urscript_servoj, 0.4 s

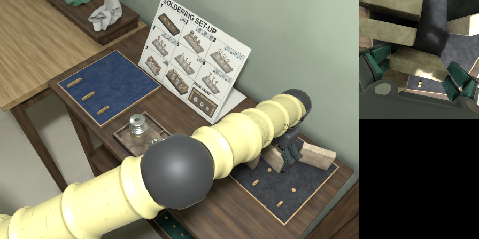R joints 132 37 8 73 -35 -61 12, 833 -590 67, 0 0 -100, -30 -95 0, 112. Torso joints 505. Camera 199 -687 977, 49 36 -79, 60 -80 0
servoj([2.3092, 0.6439, 0.1320, 1.2702, -0.6072, -1.0611, 0.2153])
rq_move(0)
set_torso([0.505])

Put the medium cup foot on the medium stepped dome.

servoj([2.3080, 0.6445, 0.1314, 1.2723, -0.6071, -1.0577, 0.2158])
rq_move(18)
